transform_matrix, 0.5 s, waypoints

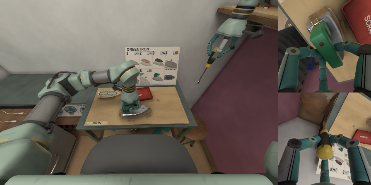R 558 -386 335, -1 1 -100, 9 100 1, 25, tips 0 -19 145, 17 10 145, -19 12 146. L 404 44 103, 0 1 -100, 100 7 0, 20, tips 0 31 134, 7 -10 127, -6 -9 128. Base. Camera 106 -2 559, 67 0 -75, 0 -100 0
right matrix: -0.995 0.095 -0.005 0.558 0.095 0.995 0.006 -0.386 0.006 0.005 -1.000 0.335; gripper: 0.025; thumb: 0.000 -0.019 0.145; index: 0.017 0.010 0.145; middle: -0.019 0.012 0.146
left matrix: -0.071 0.997 -0.003 0.404 0.997 0.071 0.007 0.044 0.007 -0.003 -1.000 0.103; gripper: 0.020; thumb: 0.000 0.031 0.134; index: 0.007 -0.010 0.127; middle: -0.006 -0.009 0.128
base: 0.000 0.000 0.000

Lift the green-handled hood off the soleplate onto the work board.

right matrix: -0.996 0.094 -0.005 0.558 0.094 0.996 0.006 -0.386 0.006 0.005 -1.000 0.335; gripper: 0.010; thumb: -0.002 0.005 0.131; index: -0.006 -0.001 0.132; middle: 0.011 -0.011 0.122
left matrix: -0.080 0.997 0.004 0.405 0.997 0.080 -0.001 0.044 -0.002 0.004 -1.000 0.118; gripper: 0.005; thumb: 0.000 0.008 0.118; index: -0.003 0.006 0.115; middle: 0.005 0.008 0.114
